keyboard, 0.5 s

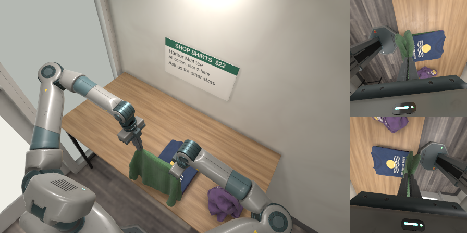R 41 901 391, -13 98 12, -57 3 -82, 7. L -143 901 520, 16 98 -7, 57 -3 82, 4. Base. Camera 1319, 3 78 63, 100 -4 0

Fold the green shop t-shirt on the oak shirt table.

R> a6 r23 s8 k1 j1 x2 L> a6 r23 s8 k1 j1 x4
